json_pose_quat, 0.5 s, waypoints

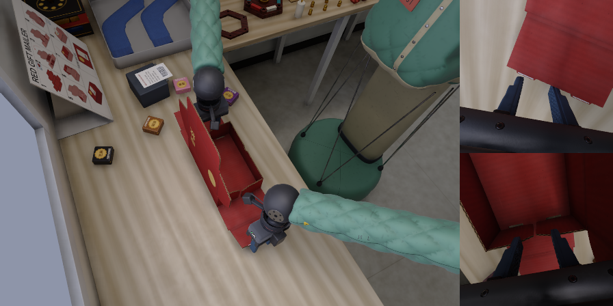R 783 -93 863, 1 0 -100, 100 -6 1, 44. L 822 300 830, 21 14 -97, -97 -4 -22, 39. Base. Camera 1031 411 1694, -28 -41 -87, -87 49 5
{"right": {"position": [0.783, -0.093, 0.863], "rotation": [0.005, 0.727, 0.686, 0.004], "gripper": 0.044}, "left": {"position": [0.822, 0.300, 0.830], "rotation": [0.123, -0.722, 0.680, -0.031], "gripper": 0.039}, "base": [0.000, 0.000, 0.000]}

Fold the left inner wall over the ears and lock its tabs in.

{"right": {"position": [0.781, -0.091, 0.849], "rotation": [-0.001, 0.727, 0.687, 0.000], "gripper": 0.046}, "left": {"position": [0.810, 0.265, 0.898], "rotation": [-0.041, -0.925, 0.356, -0.128], "gripper": 0.068}, "base": [0.000, 0.000, -0.001]}
